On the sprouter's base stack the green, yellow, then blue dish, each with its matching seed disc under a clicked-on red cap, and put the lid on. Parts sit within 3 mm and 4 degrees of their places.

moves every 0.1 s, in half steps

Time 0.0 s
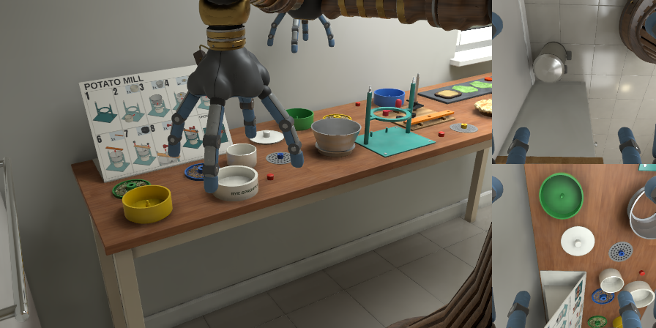C525 R545581669500600500471500404195t500390679i609500679m500609679r391500679e648522675 L489582431500600500529500596196t500610679i610500679m500390679r390500679e532528523

R502498496 L502500496
B501501496
B503502485
B505504471
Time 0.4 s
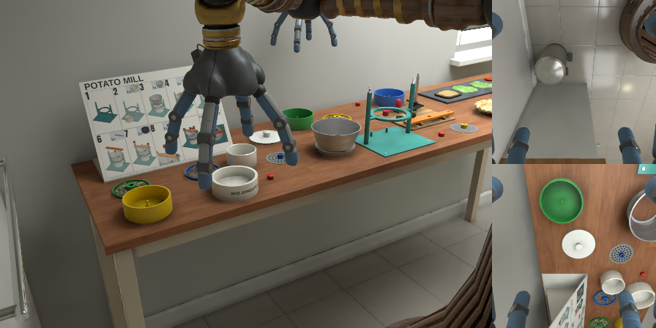C525 R549580671500600500468500405195t500390679i609500679m500609679r391500679e651522674 L486582436500600500532500595196t500610679i610500679m500390679r390500679e532528525

B508505458
L502498500 B510506447
B511508438
B512509432
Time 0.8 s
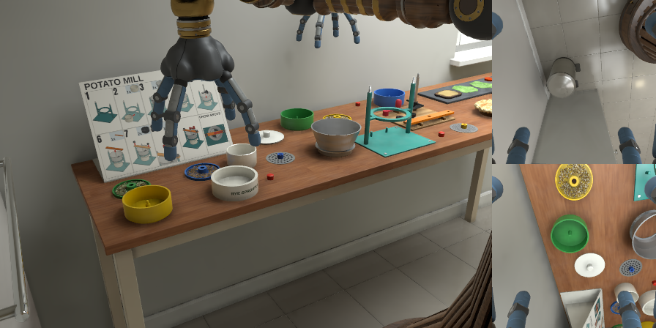C525 R575581685500600500452500412195t500390679i609500679m500609679r391500679e674523671 L472582464500600500548500588196t500610679i610500679m500390679r390500679e533528543

B513509429
B513508430
L500500496 B513508434
B511507440
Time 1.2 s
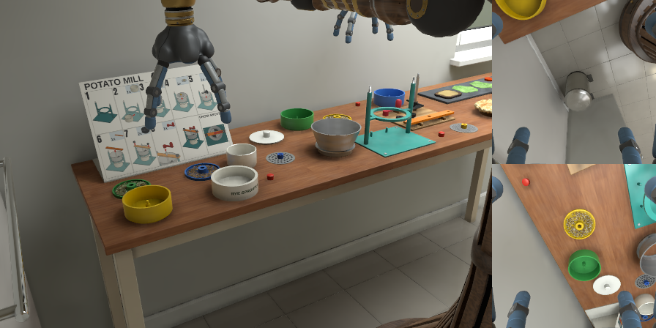C525 R610581695500600500434500424195t500390679i609500679m500609679r391500679e704523660 L462582501500600500565500576196t500610679i610500679m500390679r390500679e538528565

B509506449
R500496496 B507505461
B505504474
B502502487
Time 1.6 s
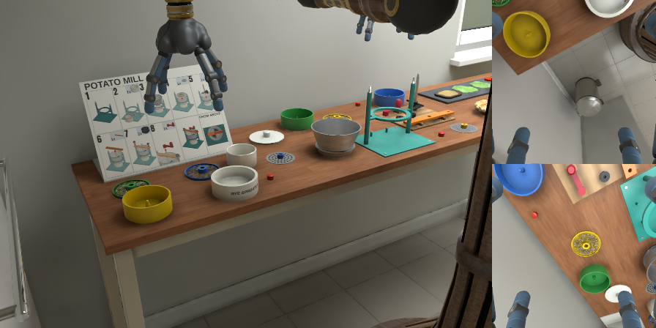C525 R628581698500600500427500432195t500390679i609500679m500609679r391500679e720523651 L460582521500600499573501568196t500610679i610500679m500390679r390500679e544528578

hold
hold
hold
hold
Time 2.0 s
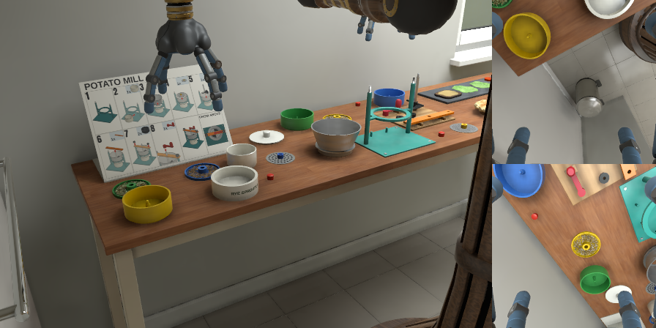C525 R628580698500600500427500432195t500390679i609500679m500609679r391500679e721523651 L460582521500600500573500568196t500610679i610500679m500390679r390500679e544528578

R488504495t500504500i496500500m500496500r504500500 L498506500500500504500t500495500i495500500m500505500r505500500
R475512490t500510500i490500500m500490500r510500500 L494514500501500510500t500490500i490500500m500510500r510500500
R453524485t500511500i489500500m500489500r511500500 L492522501503502518500t500489500i488500500m500512500r512500500
R435532482t500509500i489500500m500489500r511500500 L490528505504502524500t500491500i489500500m500511500r511500500
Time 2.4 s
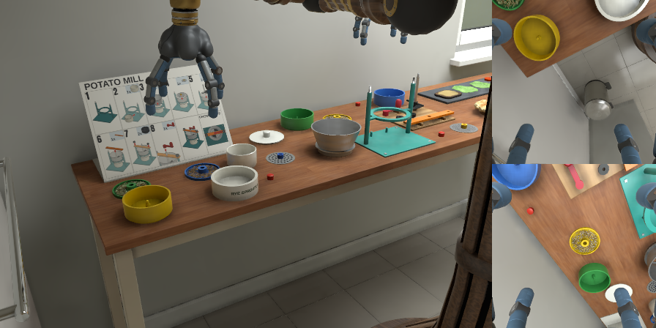C525 R620585696500600500427500432178t500401679i598500679m500598679r402500679e717525653 L458586522490599501573507568177t500599679i598500679m500402679r402500679e548531579

R421540479t500507500i489500500m500489500r511500500e440520530 L490534505504502530500t500494500i489500500m500511500r511500500
R415544476t500505500i489500500m500489500r511500500 L490536505504504532500t500495500i489500500m500511500r511500500
R413546476t500506500i489500500m500489500r511500500 L492534505506504532500t500494500i489500500m500511500r511500500
R414546474t500507500i496500500m500496500r504500500e426526525 L492532503506504534500t500493500i489500500m500511500r511500500
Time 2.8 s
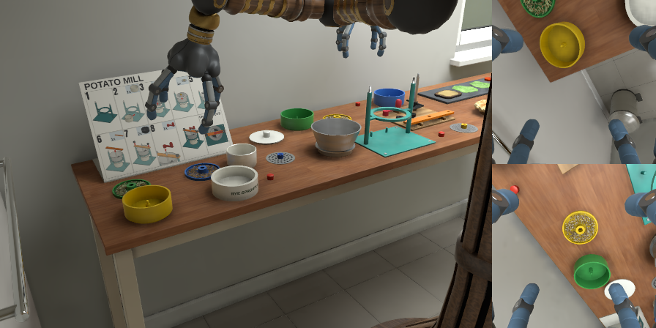C525 R601595691501600500427500432156t500409679i585500679m500585679r415500679e702530659 L455593524466594505571522566156t500591679i585500679m500415679r415500679e559542581

R414546474t500508500i496500500m500496500r504500500e428524521 L494532502508504535500t500492500i489500500m500511500r511500500
R415546476t500498500i498500500m500499500r501500500e425528519 L496530500508504533500t500492500i488500500m500512500r512500500
R413546476t500501500i490500500m500491500r510500500e419530516 L496526498510506533500t500491500i488500500m500512500r512500500
R413546476t500502500i499500500m500499500r501500500e419532512 L498524496510506533500t500491500i488500500m500512500r512500500
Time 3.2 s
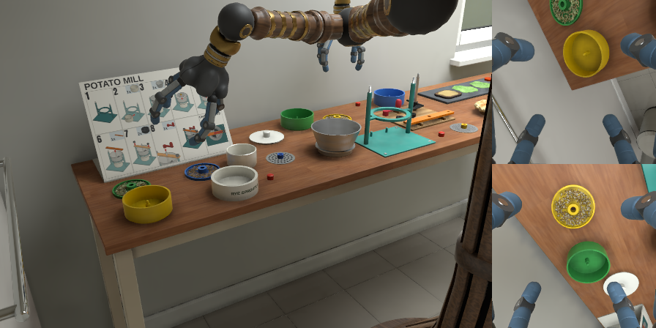C525 R582607687501600499427500432148t500412679i580500679m500580679r420500679e685535663 L453599525444582512566536566131t500580679i571500679m500429679r430500679e571555580

R415548476i498500500m500498500r502500500e421528509 L500520494512508531500t500491500i488500500m500512500r512500500
R417550478t500504500i504500500m500503500r497500500e421530505 L503516492514512529500t500491500i488500500m500512500r512500500
R415550476e416530502 L503510490516514527500t500490500i488500500m500512500r512500500
R415550476e414530498 L501506490516516523500t500488500i488500500m500512500r512500500
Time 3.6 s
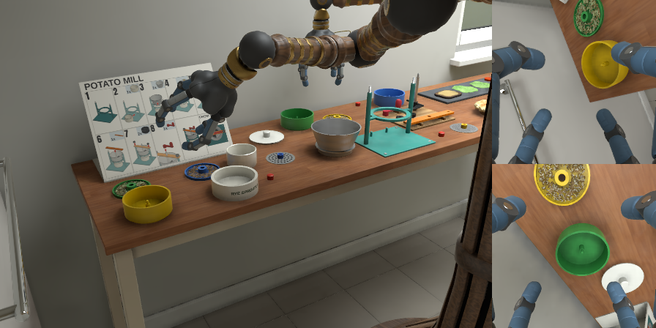C525 R563618682501600500427500432145t500417679i582500679m500582679r418500679e667541665 L453602524429566526564543564104t500568679i556500679m500444679r444500679e578569575

R419554478e420536493 L499502490517522517500t500488500i487500500m500513500r513500500
R423558479e423536489 L497500492517526513500t500488500i487500500m500513500r513500500
R433560481e429534487 L490502493517528511500t500487500i487500500m500513500r513500500
R445558482e441532486 L486504497516532507500t500487500i487500500m500513500r513500500
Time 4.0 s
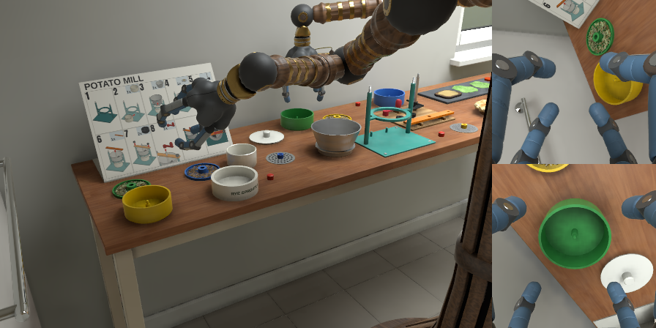C525 R546632678501600499427500432145t500417679i583500679m500582679r418500679e650548662 L452602524430554547571543556073t500551679i541500679m500459679r459500679e568579570

R467544490 L480506501514534503500t500487500i487500500m500513500r513500500
R486528493 L476508502512534501500t500487500i494500500m500506500r506500500
R498512496 L472510506510534501500t500487499i494500499m500506499r506500499
L467512508508532503500t500496499
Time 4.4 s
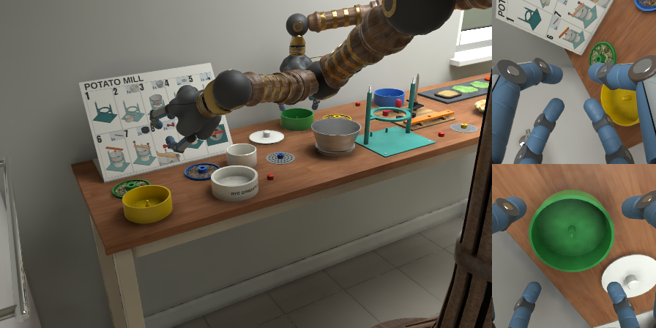C525 R543638677500600500427500432145t500417679i583500679m500582679r418500679e645552661 L446604526444549566582541540047t500535679i531500679m500469679r469500679e549587562

L468510502504524502500t500497498i491500497m500509497r509500497e462562441
L476506500502516502500t500498500i499500500m500501500r501500500e501600420
L490508505502512500500t500497501e520606411
L493508508502512500500t500497501e513576431
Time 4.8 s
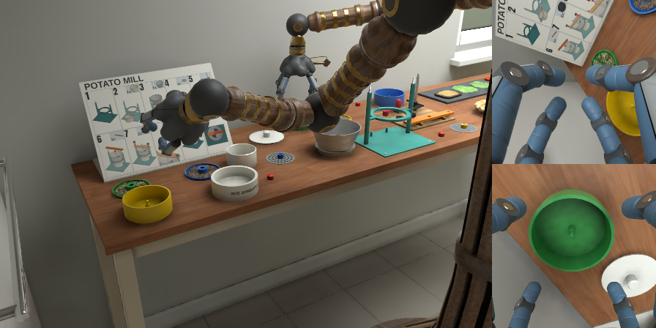C525 R543638677500600500427500432145t500417679i583500679m500582679r418500679e646552661 L442606528452549573587541529042t500533679i528500679m500472679r472500679e545605546

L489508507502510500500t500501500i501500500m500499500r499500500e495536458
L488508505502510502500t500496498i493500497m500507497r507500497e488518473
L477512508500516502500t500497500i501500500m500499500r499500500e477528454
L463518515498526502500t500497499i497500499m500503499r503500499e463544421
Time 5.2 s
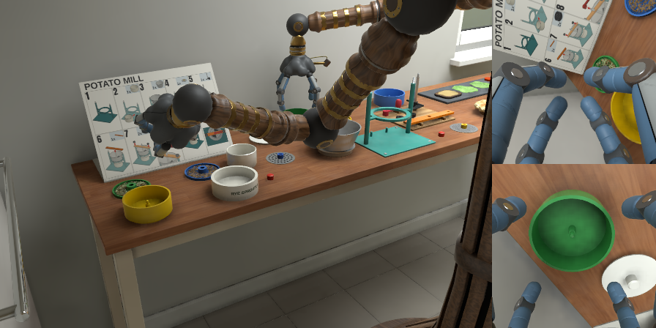C525 R543638677500600500427500432145t500417679i583500679m500582679r418500679e646552661 L438608531461549578589541519037t500529678i527500678m500473678r473500678e542612536

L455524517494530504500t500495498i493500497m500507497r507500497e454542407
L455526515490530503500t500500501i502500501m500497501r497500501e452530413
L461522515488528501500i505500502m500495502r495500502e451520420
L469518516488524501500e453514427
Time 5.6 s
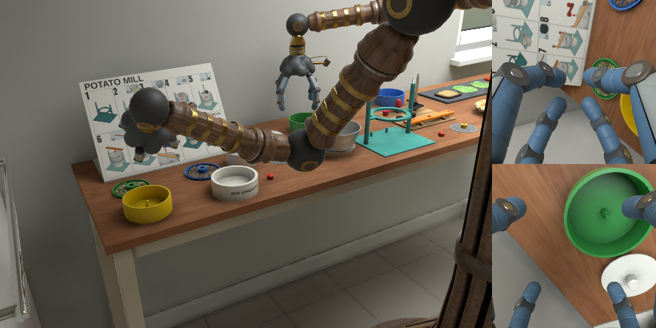C525 R543638677500600500427500432145t500417679i583500679m500582679r418500679e646552661 L429614535480556580590542494037t500529679i528500678m500472678r472500678e531619516

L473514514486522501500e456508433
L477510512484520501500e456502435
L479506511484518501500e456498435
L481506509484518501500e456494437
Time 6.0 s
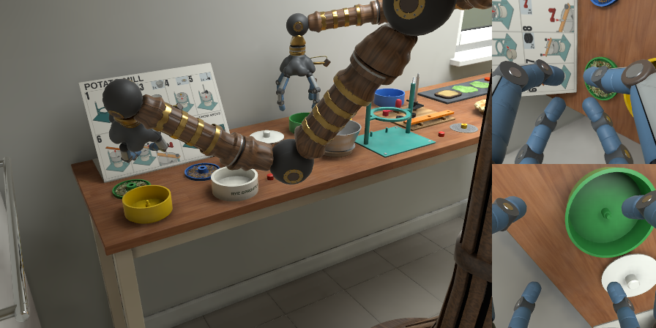C525 R543638677500600500427500432145t500417679i583500679m500582679r418500679e646552661 L424617538492566575588540474039t500529679i529500679m500471679r471500679e521620501

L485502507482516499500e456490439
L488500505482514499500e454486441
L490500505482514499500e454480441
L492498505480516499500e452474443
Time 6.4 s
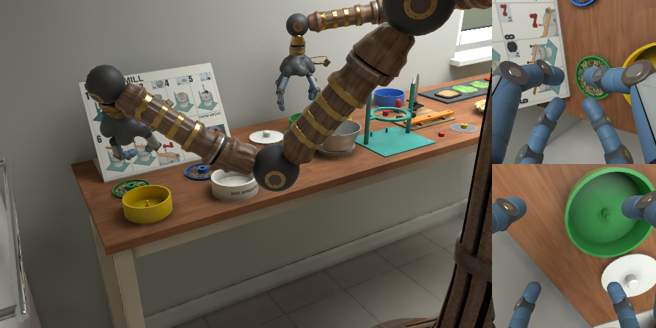C525 R543638677500600500427500432145t500417679i583500679m500582679r418500679e646552661 L421618539502576565584533458039t500529679i529500679m500471679r471500679e511617488

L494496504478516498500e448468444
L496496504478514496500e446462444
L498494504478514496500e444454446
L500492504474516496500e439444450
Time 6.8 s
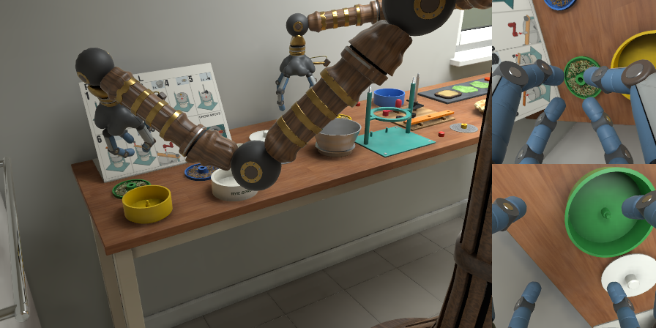C525 R543638677500600500427500432145t500417679i583500679m500582679r418500679e646552661 L420619539511587549579522443039t500529679i529500679m500471679r471500679e500609475

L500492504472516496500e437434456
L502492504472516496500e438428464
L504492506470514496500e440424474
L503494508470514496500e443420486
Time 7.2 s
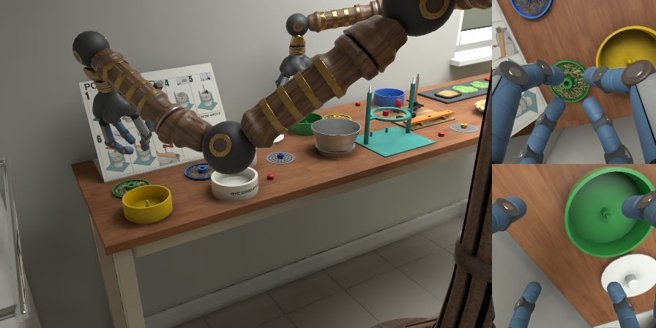C525 R543638677500600500427500432145t500417679i583500679m500582679r418500679e646552661 L420618540519595525572504431039t500529679i529500679m500471679r471500679e487594466

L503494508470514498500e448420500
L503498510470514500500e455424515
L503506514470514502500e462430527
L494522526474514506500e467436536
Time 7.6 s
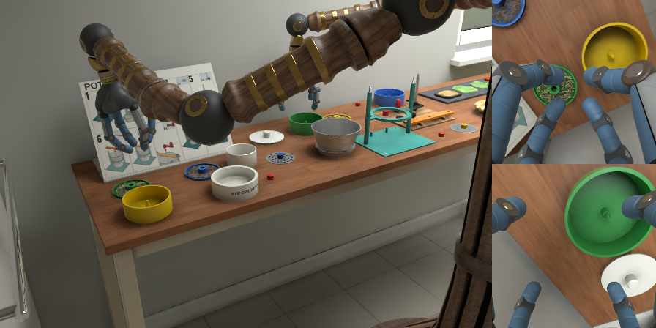C525 R543638677500600500427500432145t500417679i583500679m500582679r418500679e646552661 L420620542520598500565487425039t500529679i529500679m500471679r471500679e477578467

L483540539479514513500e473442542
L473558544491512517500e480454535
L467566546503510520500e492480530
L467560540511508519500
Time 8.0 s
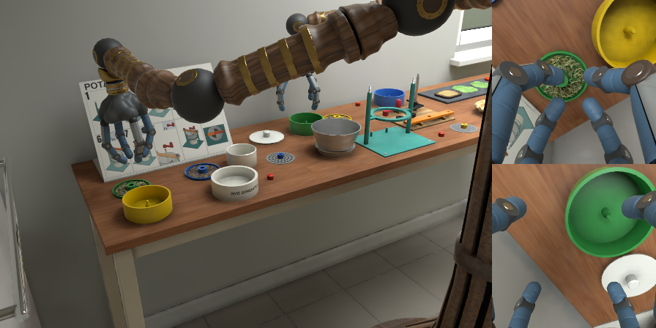C525 R543638677500600500427500432145t500417679i583500679m500582679r418500679e646552661 L412633551508599493559490420039t500529679i529500679m500471679r471500679e473568473

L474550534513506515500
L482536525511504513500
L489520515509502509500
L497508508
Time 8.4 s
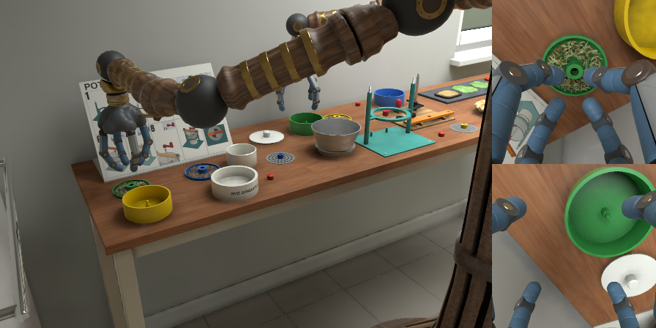C525 R543638677500600500427500432145t500417679i583500679m500582679r418500679e646552661 L408641556501600499558499418039t500529679i529500679m500471679r471500679e474572475

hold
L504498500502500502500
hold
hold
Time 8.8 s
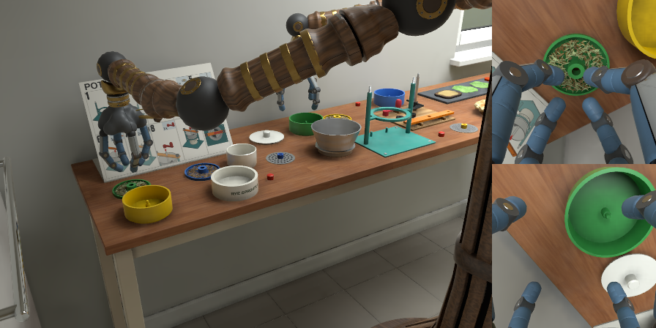C525 R543638677500600500427500432145t500417679i583500679m500582679r418500679e646552661 L408641556500600500558500418039t500529679i529500679m500471679r471500679e475573475

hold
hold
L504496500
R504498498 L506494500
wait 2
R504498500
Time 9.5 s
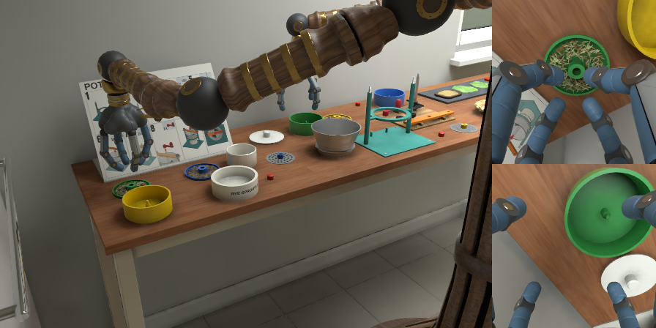C525 R543638677500600500427500432145t500417679i583500679m500582679r418500679e646552661 L408641556500600500558500418039t500529679i529500679m500471679r471500679e475573474

hold
R504498496 L502502498
R509500487 L500512496
R516506475 L498526496
R525512462 L496544496
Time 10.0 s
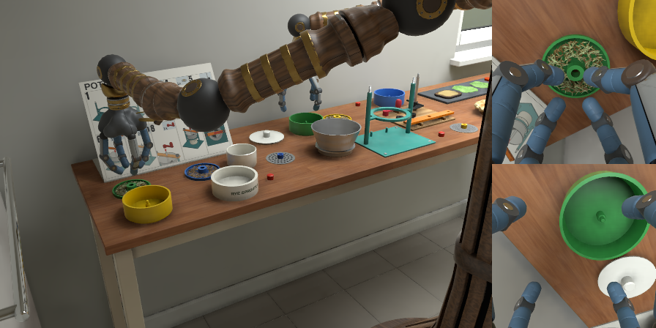C525 R545638674500600500427500432145t500417679i583500679m500582679r418500679e648553661 L407644556500600500557500418039t500529679i529500679m500471679r471500679e475574475

R529518452e522514500 L498552496
R527528454e520518497 L502550496498500502500
R520536465e508524495 L502538498t500495500i496500500m500504500r504500500
R511548481498500500500e497528492 L502524500i495500500m500505500r505500500
